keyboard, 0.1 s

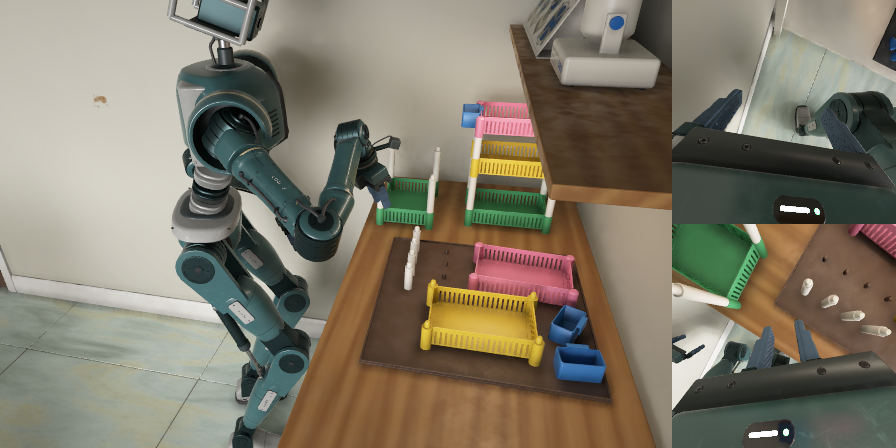R 104 603 1175, 36 91 20, 50 0 -86, 30. L -153 994 1635, 36 93 -9, -11 -6 -99, 110. Base. Camera 1554, -1 50 87, 100 2 0

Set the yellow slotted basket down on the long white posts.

R> d5 s24 e3
